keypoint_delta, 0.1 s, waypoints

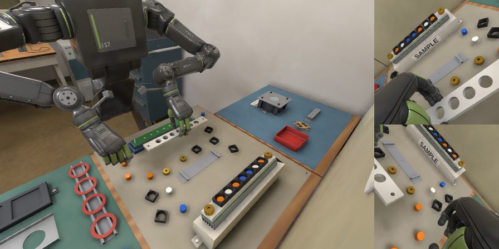R -212 432 374, 0 100 0, 87 0 -50, 19, tips 17 24 106, 17 71 107, 6 44 74, -10 40 66, -21 39 60. L -29 445 540, 0 100 -1, -65 1 76, 33, tips 15 -22 124, 24 -71 125, 7 -71 125, -10 -42 56, -22 -41 51. Base. Camera 520, 1 61 79, 100 -1 0

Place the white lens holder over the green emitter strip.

R500501500496500502504500497t500500500i500500500m500500499r500500499l500500500 L438498556509499493490500514t501486497i499507498m500506498r501500500l501501501 B500500500
